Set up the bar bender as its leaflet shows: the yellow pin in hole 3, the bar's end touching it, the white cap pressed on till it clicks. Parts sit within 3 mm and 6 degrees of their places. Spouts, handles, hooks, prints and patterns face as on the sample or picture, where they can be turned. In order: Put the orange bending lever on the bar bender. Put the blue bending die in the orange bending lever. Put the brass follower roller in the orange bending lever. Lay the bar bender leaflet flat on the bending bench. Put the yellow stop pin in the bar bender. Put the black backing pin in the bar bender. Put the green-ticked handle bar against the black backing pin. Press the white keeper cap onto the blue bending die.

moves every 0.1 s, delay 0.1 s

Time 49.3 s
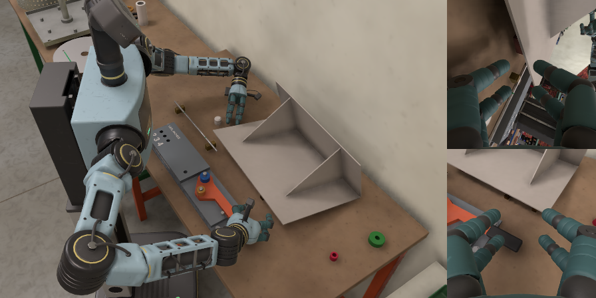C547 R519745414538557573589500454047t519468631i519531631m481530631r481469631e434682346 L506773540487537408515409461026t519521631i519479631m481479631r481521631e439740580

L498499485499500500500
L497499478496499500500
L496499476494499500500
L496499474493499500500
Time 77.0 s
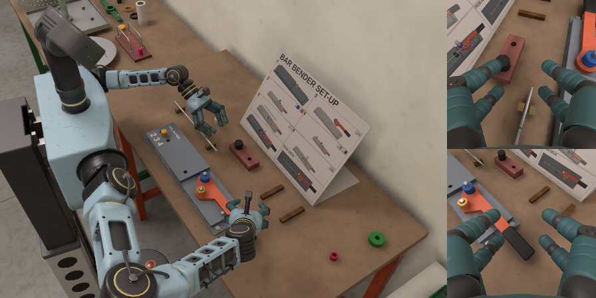C547 R515745420513557581599500484047t519468631i519531631m481530631r481469631e456681330 L497758515563558449438499422045t519531631i519469631m481470631r481530631e389741551

L539513493
L523512495500497500500
L510509497
hold
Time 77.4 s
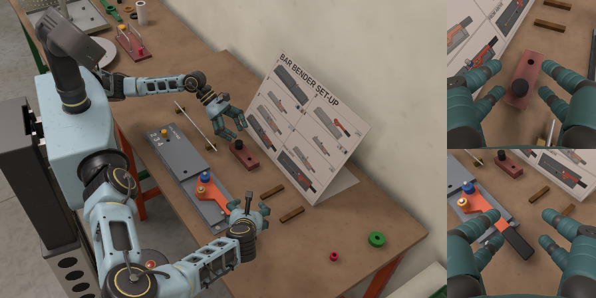C547 R515745420513557581599500484047t519468631i519531631m481530631r481469631e456681329 L509762513565559452441500419045t519531631i519469631m481470631r481530631e398744547

hold
hold
hold
hold
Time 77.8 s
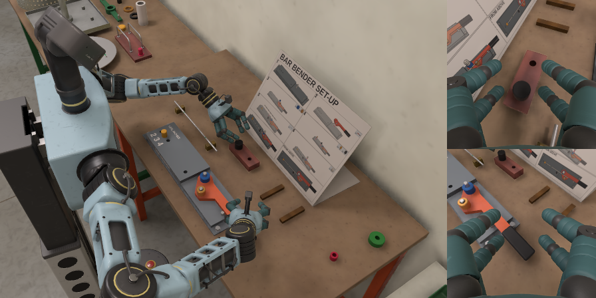C547 R515745420513557581599500484047t519468631i519531631m481530631r481469631e456681329 L510763512566559452441500419045t519531631i519469631m481470631r481530631e399744547

L501505499
L502511498
L504517497
L505519496
L505518496
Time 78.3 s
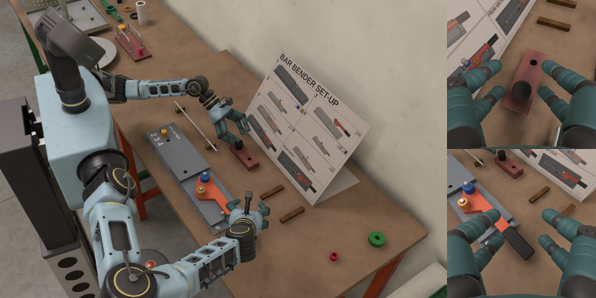C547 R515745420513557581599500484047t519468631i519531631m481530631r481469631e456681330 L511766512566559452441500419045t519531631i519469631m481470631r481530631e399745545

L503515497
L501510498
L500505499
hold
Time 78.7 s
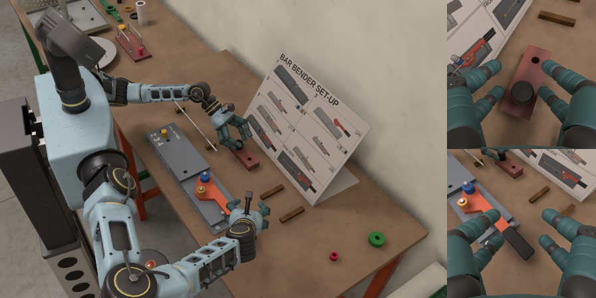C547 R515745420513557581599500484047t519468631i519531631m481530631r481469631e456681329 L512771511566558452441500419045t519531631i519469631m481470631r481530631e400746544

hold
hold
Lm500512501r500490502
Lm500519496r500481495
Lm500519495r500481495
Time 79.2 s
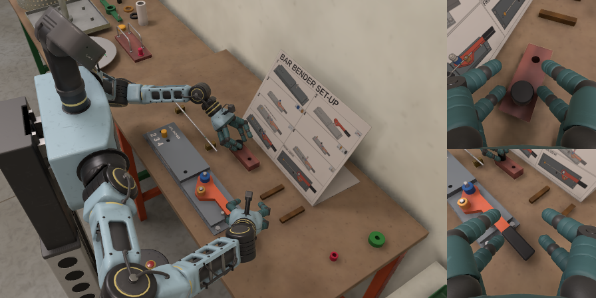C547 R515745420513557581599500484047t519468631i519531631m481530631r481469631e456681329 L512771511566559452441500419045t519531631i519469631m481478631r481522631e400746544

Lm500519494r500481494
Lm500518493r500482493
Lm500518493r500482493
hold
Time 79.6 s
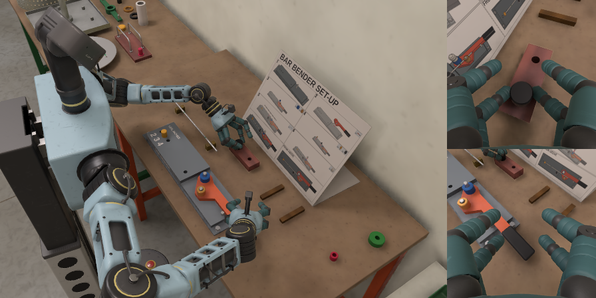C547 R515745420513557581599500484047t519468631i519531631m481530631r481469631e456681329 L512771511566559452441500419045t519531631i519469631m481481630r481520630e400746544

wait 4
L498499501
hold
hold
L498492501e501501499
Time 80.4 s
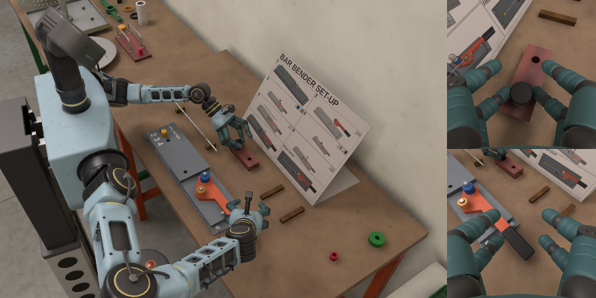C547 R515745420513557581599500484047t519468631i519531631m481530631r481469631e456681330 L512771511566558452441500419045t519531631i519469631m481481630r481520630e400746544

L498484501
L498475500500501499500
L496468499501503499500
L487462492500508500500
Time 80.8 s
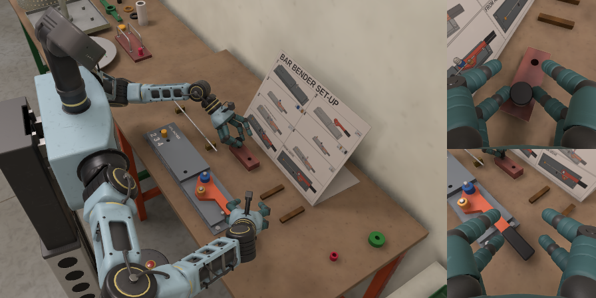C547 R515745420513557581599500484047t519468631i519531631m481530631r481469631e456681329 L512766511566558452441500419045t519531631i519469631m481481630r481520630e400745545

L477459485500513500500
L463464476500518500500
L453472468500521500500e485493510
L445483463500523500500e480496507
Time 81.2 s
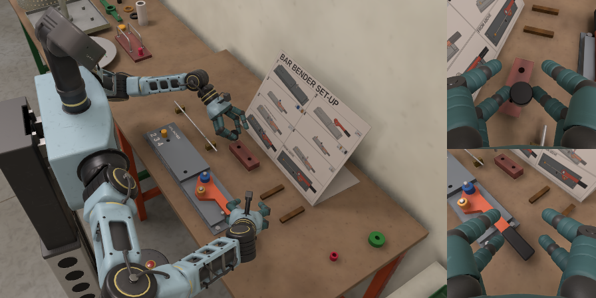C547 R515745420513557581599500484047t519468631i519531631m481530631r481469631e456681329 L505755506559559444431501428045t519531631i519469631m481481630r481520630e398742549

L442491461500523500500e478498505
L441496460499523500500e477499504
L440499460499523500500
L441503460499524500500
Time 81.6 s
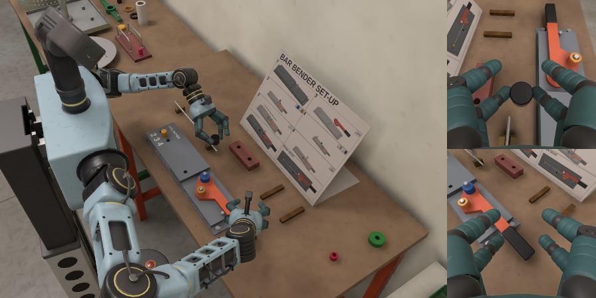C547 R515745420513557581599500484047t519468631i519531631m481530631r481469631e456681330 L487752493544559432416501446045t519531631i519469631m481481630r481520630e391741551

L443508461500524500500
L452519468500521501500
L464528476499518501500
L477530486499512501500
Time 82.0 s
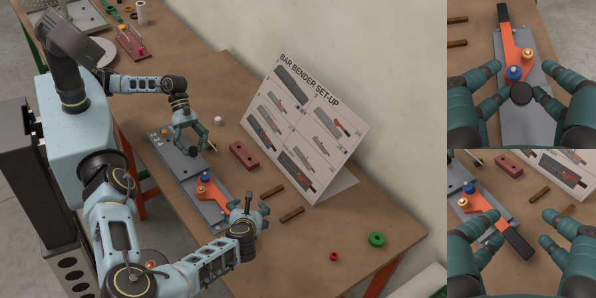C547 R515745420513557581599500484047t519468631i519531631m481530631r481469631e456682330 L470755482527559424405501467045t519531631i519469631m481481630r481520630e386741551

L488525493
L494516497500503500500
hold
hold
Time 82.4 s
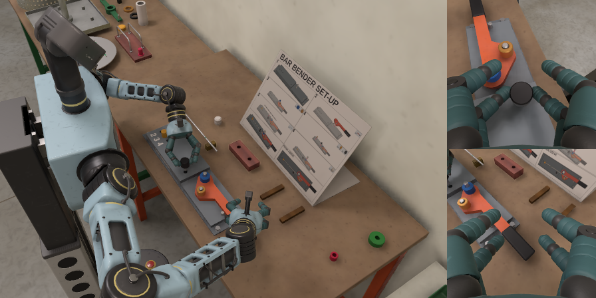C547 R515745420513557581599500484047t519468631i519531631m481530631r481469631e456682330 L466763479520558421403500475045t519531631i519469631m481481630r481520630e384742550

hold
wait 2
L499502500
L498504500
L498506500
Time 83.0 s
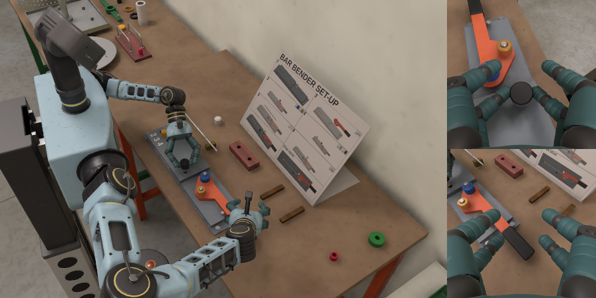C547 R515745420513557581599500484047t519468631i519531631m481530631r481469631e456682330 L466764479520558421403500475045t519531631i519469631m481481630r481520630e384742549

L498506500
L499506501
L499506501
L499507500
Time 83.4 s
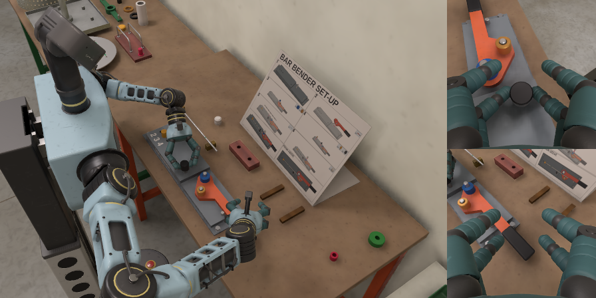C547 R515745420513557581599500484047t519468631i519531631m481530631r481469631e456682330 L466766479520558421403500475045t519531631i519469631m481481630r481520630e383743549

L499507500
L499507500
L499506501
L499506501
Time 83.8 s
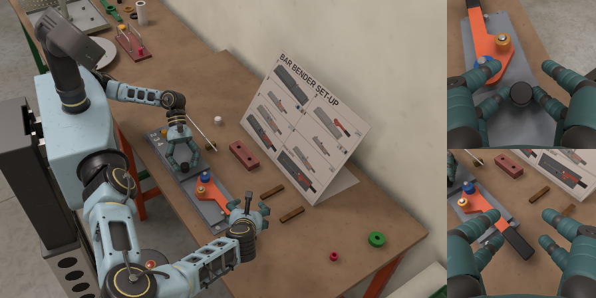C547 R515745420513557581599500484047t519468631i519531631m481530631r481469631e456682330 L466768479520558421403500475045t519531631i519469631m481481630r481520630e383743549

L499506500
hold
hold
hold
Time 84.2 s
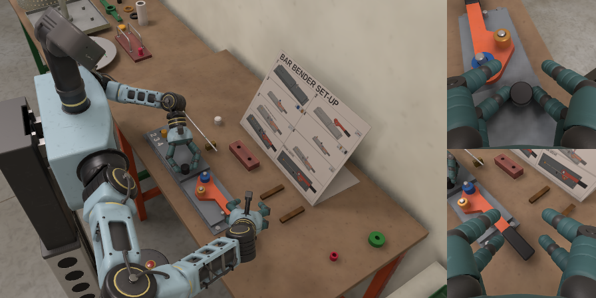C547 R515745420513557581599500484047t519468631i519531631m481530631r481469631e456682330 L466770479520558421403500475045t519531631i519469631m481481630r481520630e383743548

hold
Lt500505501i500495501m500509498r500491498
Lt500517502i500483502m500489504r500511504
Lt500525501i500472501m500466504r500534504
L499501500t500528498i500471499m500456500r500540501
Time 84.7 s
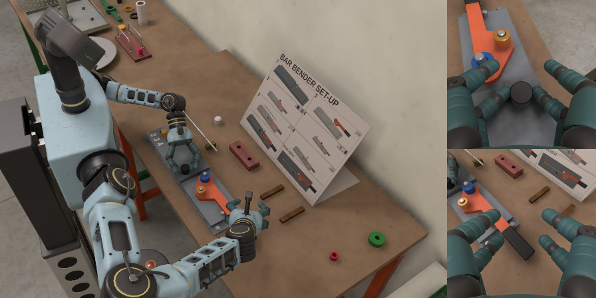C547 R515745420513557581599500484047t519468631i519531631m481530631r481469631e456682330 L466770479520558421403500475065t519542633i519460633m481476633r481524632e383743548

Lt500520498i500479498m500464497r500536497
hold
hold
hold
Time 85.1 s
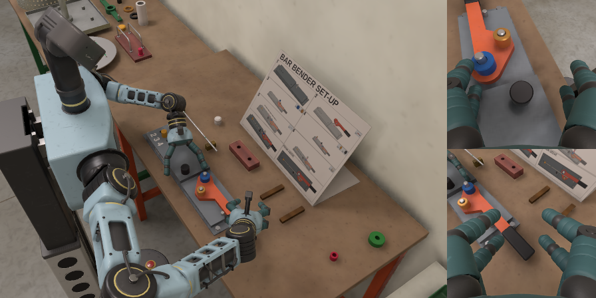C547 R515745420513557581599500484047t519468631i519531631m481530631r481469631e456682330 L466770479520558421403500475111t519566631i519435632m481436632r481564632e383743548

L498490503501500501500t500494500i500506500m500505500r500495500
L498480507504499502500t500487500i500512500m500511500r500488500e504495505
L498470521509497504500m500511500r500488500
L498466536514495506500t500490499i500510499m500510499r500489499
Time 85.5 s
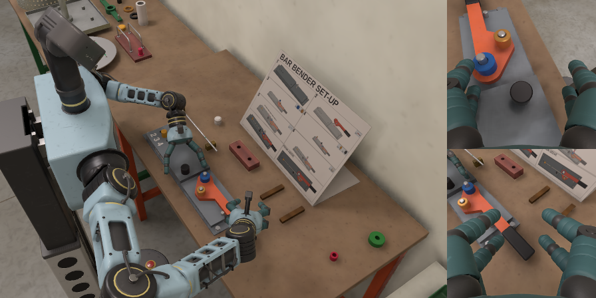C547 R515745420513557581599500484047t519468631i519531631m481530631r481469631e456681330 L466767480520560423403500475098t519557632i519442632m481442632r481558632e384742550

L497471552518494508500t500490499i500510499m500510499r500489499
L497478563520493509500t500489496i500511498m500510498r500489495
L496487570522493509500t500488488i500512491m500511491r500488488
L496493574522492510500t500483482i500515485m500514485r500483482
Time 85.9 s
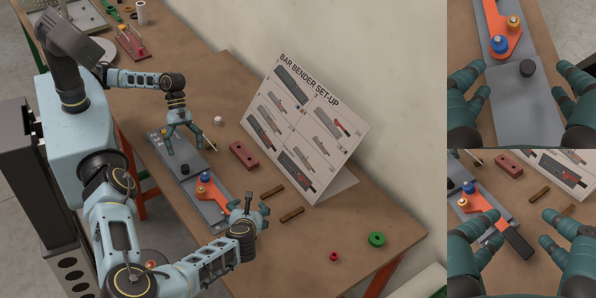C547 R515745420513557581599500484047t519468631i519531631m481530631r481469631e456681330 L465759496519575437405497468072t519543629i519455630m481454630r481544629e385732558

L496497575522492510500t500486485i500515483m500516483r500485485
L496499575522492510500t500490490i500512487m500513487r500489489
L496502575523492510500t500491495i500509491m500510491r500491494
L496506575523492510500t500491497i500508495m500509495r500492496e502483509
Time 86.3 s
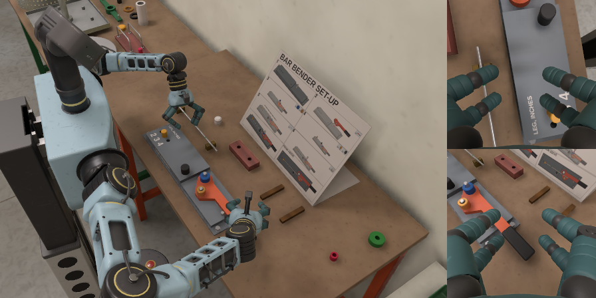C547 R515745420513557581599500484047t519468631i519531631m481530631r481469631e456681330 L465758520515589458409496459038t519527611i519472613m481472613r481527612e384723564

L496514573523492510500t500491499i500509497m500509497r500491498e503489506
L495524568523492510500t500494499i500509498m500509498
L496536555522493510500i500506499m500506499r500494499
L496546540521493509500t500498499i500502499m500502499r500497499
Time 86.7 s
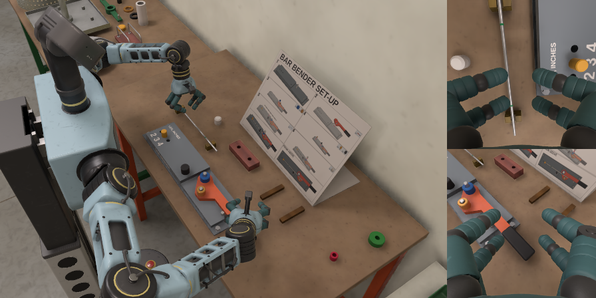C547 R515745420513557581599500484047t519468631i519531631m481530631r481469631e456681330 L464763543508598482413498451019t519517609i519481609m481482609r481518609e385720565

L497544523516495507500t500495497i500506496m500506496r500493496
L498536511511497505500t500498499i500503498m500503498r500497498
L498523504t500501501i500501501m500501501r500501501
hold
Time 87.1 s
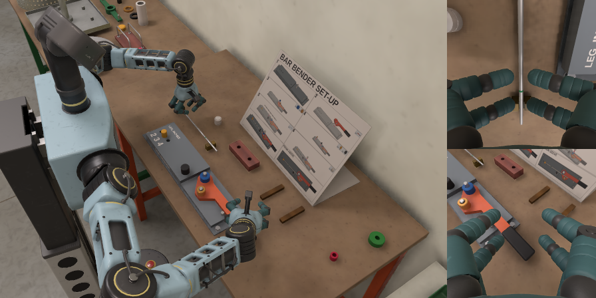C547 R515745420513557581599500484047t519468631i519531631m481530631r481469631e456681330 L463776551501600498416499446011t519513607i519486607m481486607r481513607e387724564

L499505500502500500500r500502502
L499502500m500499501
hold
L499500500
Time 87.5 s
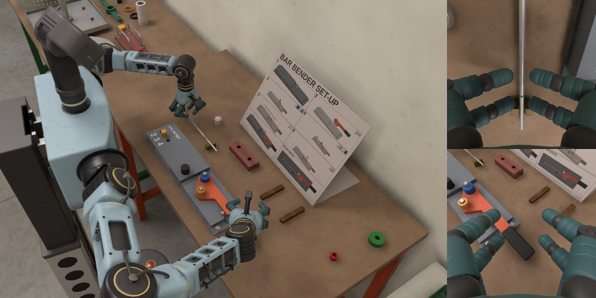C547 R515745420513557581599500484047t519468631i519531631m481530631r481469631e456681330 L463778551500600500416500446014t519515609i519485609m481485609r481516609e387724564

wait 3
L499500499
hold
hold
L499507499
L499513499
L499518499
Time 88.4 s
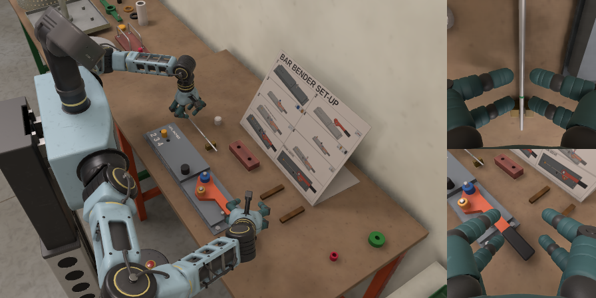C547 R515745420513557581599500484047t519468631i519531631m481530631r481469631e456681330 L463779551500600500416500446014t519515609i519485609m481484609r481516609e387725563

L499517500
L499512500
hold
hold
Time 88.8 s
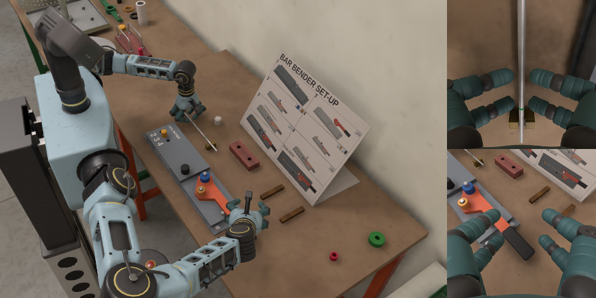C547 R515745420513557581599500484047t519468631i519531631m481530631r481469631e456681330 L463784551500600500416500446014t519515609i519485609m481484609r481516609e387726563

hold
hold
Lt500495500i500505500m500505500r500495500
hold
Lt500495500i500505500m500505500r500495500
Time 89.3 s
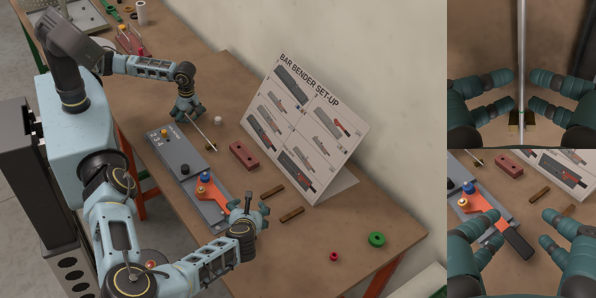C547 R515745420513557581599500484047t519468631i519531631m481530631r481469631e456681330 L463784551500600500416500446010t519513609i519487609m481486609r481513609e387726563

Lt500495500i500505500m500505500r500495500
Lt500495500i500505500m500505500r500495500
Lt500500499i500501499m500501499r500499499
Lt500495495i500510492m500510492r500491492
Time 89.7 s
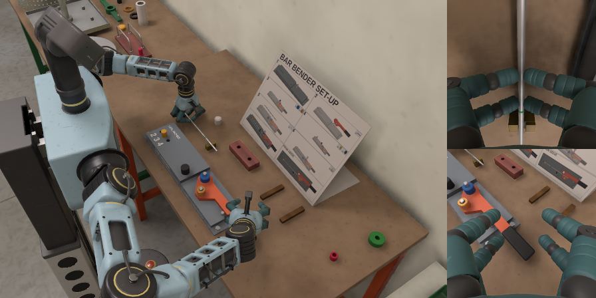C547 R515745420513557581599500484047t519468631i519531631m481530631r481469631e456681330 L463784551500600500416500446002t519509610i519490610m481490610r481509610e387726563

Lt500489489i500518483m500517483r500483483
Lt500485486i500521477m500521477r500479477
Lt500487488i500519480m500519480r500480480
Lt500489490i500517483m500517483r500483483
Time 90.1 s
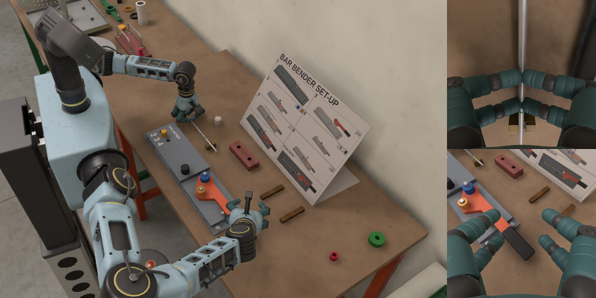C547 R515745420513557581599500484047t519468631i519531631m481530631r481469631e456681330 L463784551500600500416500446000t519507606i519494606m481494606r481506606e387726563

Lt500488490r500482483
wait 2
L499493500
L499484498
L499470492
L499461482
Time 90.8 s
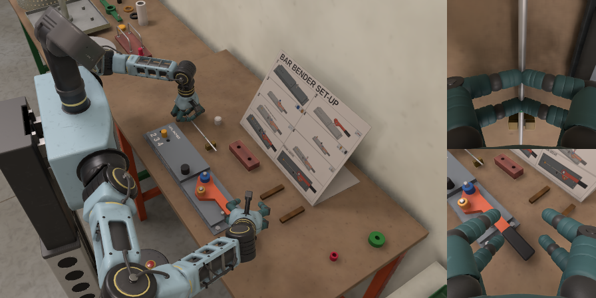C547 R515745420513557581599500484047t519468631i519531631m481530631r481469631e456681330 L463782551500600500416500446000t519506607i519494607m481494607r481506607e387725563

L498461466e510502499
L498466452e516510494
L497476442e521511493
L497486436e526509493
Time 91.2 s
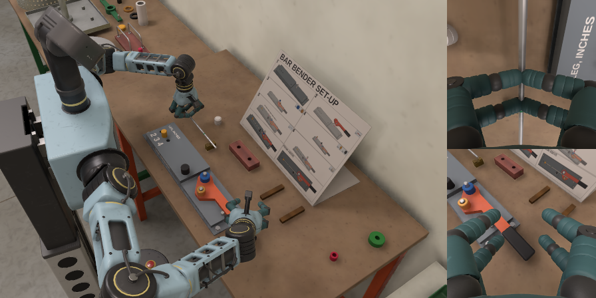C547 R515745420513557581599500484047t519468631i519531631m481530631r481469631e456681330 L463770540500600500416501446000t519506607i519494607m481494607r481506607e391726563

L497493434e530505494
L496496432e534501495
L496498432e539499493
L496500433e542499490
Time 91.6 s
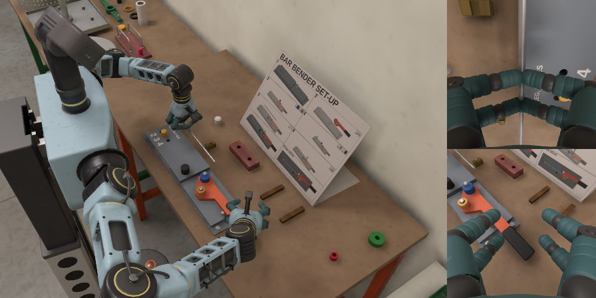C547 R515745420513557581599500484047t519468631i519531631m481530631r481469631e456681330 L462768519500600501416501446000t519506607i519494607m481494607r481506607e401727561

L496504439e540501487
L496508448e534501487
L497511463e524500490
L498512478e514498495
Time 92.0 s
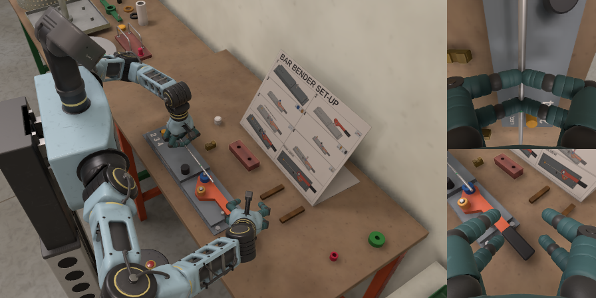C547 R515745420513557581599500484047t519468631i519531631m481530631r481469631e456681330 L461769500500600501416501446000t519506607i519494607m481494607r481506607e413728557

L498509489
hold
hold
hold
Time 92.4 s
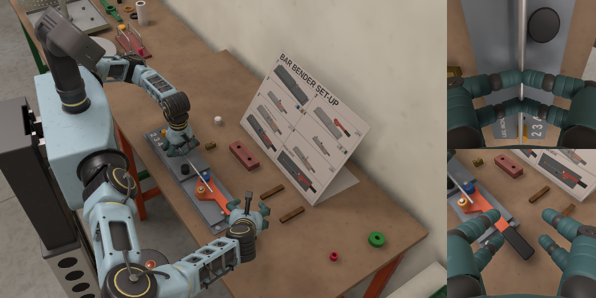C547 R515745420513557581599500484047t519468631i519531631m481530631r481469631e456681330 L461772496500600500416500446000t519506607i519494607m481494607r481506607e414727556

hold
L499501501
L498503501500499500500
L498504502
L498505501
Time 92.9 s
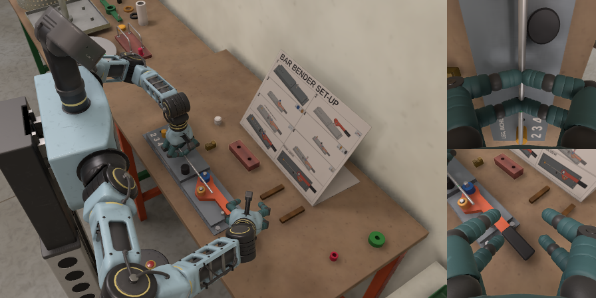C547 R515745420513557581599500484047t519468631i519531631m481530631r481469631e456681330 L461773496500600500416500445000t519506607i519494607m481494607r481506607e414727556

L499506501
L499506500500500500500
L499506501
L499506500
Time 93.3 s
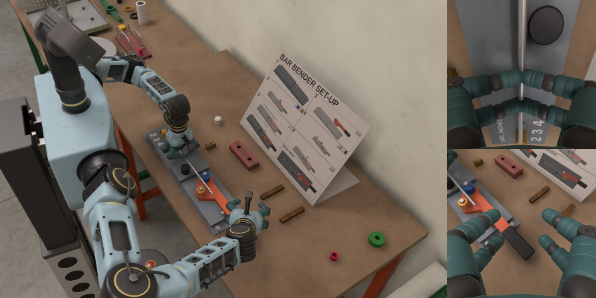C547 R515745420513557581599500484047t519468631i519531631m481530631r481469631e456681330 L461775497500600500416500445000t519506607i519494607m481494607r481506607e414728556

L499507501
L498507500
L498506500
L499506500
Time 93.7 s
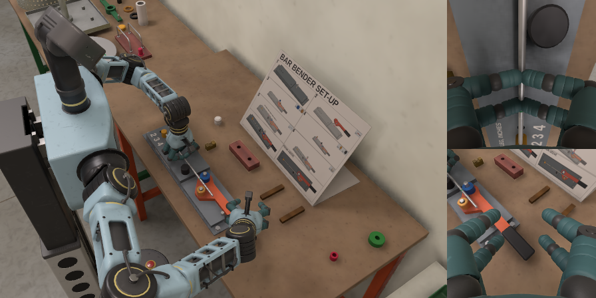C547 R515745420513557581599500484047t519468631i519531631m481530631r481469631e456681330 L461777497500600500416500445000t519506607i519494607m481494607r481506607e413728556

L499506501
L499506501
L498505501
L498503502
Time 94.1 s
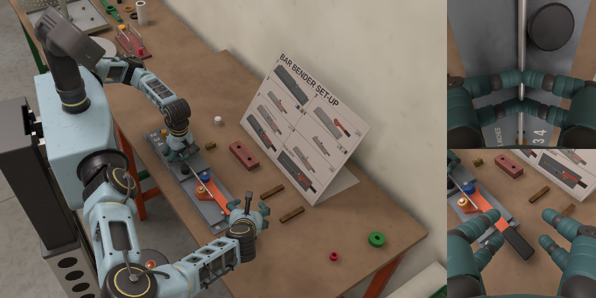C547 R515745420513557581599500484047t519468631i519531631m481530631r481469631e456681330 L461779497500600500416500445000t519506607i519494607m481494607r481506607e413729556

L497501503
L497500503
L497500503
L497500503
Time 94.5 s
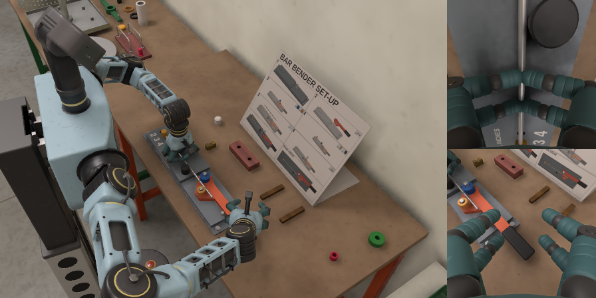C547 R515745420513557581599500484047t519468631i519531631m481530631r481469631e456681330 L460780498500600500416500445000t519506607i519494607m481494607r481506607e412729556

hold
L497499503i500518482r500482482
L499499500
hold
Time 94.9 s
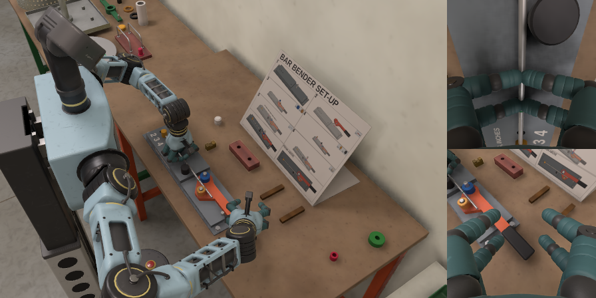C547 R515745420513557581599500484047t519468631i519531631m481530631r481469631e456681329 L460779498500600501416500445000t519506607i519494607m481494607r481506607e411728557

hold
hold
hold
hold
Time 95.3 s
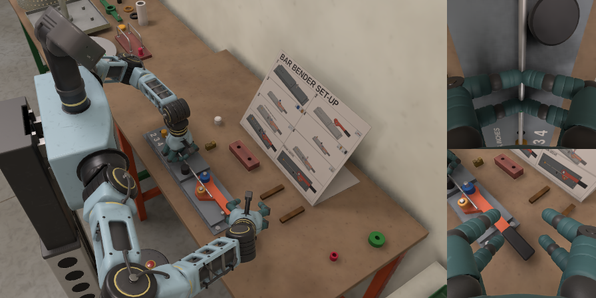C547 R515745420513557581599500484047t519468631i519531631m481530631r481469631e456681330 L460779498500600500416500445000t519506607i519494607m481494607r481506607e412729556

L499500500500500500500t500493494i500511490m500511491r500489491
Lt500499499i500501499m500501499r500499499
Lt500502500i500498500m500498500r500502500
Lt500504500i500496500m500496500r500504500
Lt500507500i500493500m500493500r500507500
